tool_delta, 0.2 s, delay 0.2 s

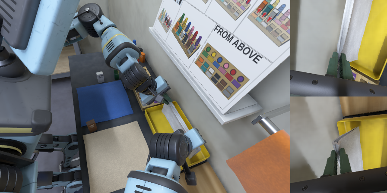R 212 488 209, 61 70 37, -66 71 -25, 8. L 140 492 396, 70 71 11, -67 70 -25, 7. Base. Camera 1440, 7 77 64, 100 -9 0

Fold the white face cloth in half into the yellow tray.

R505486532501500500499 L496485531501500500498 B500500500
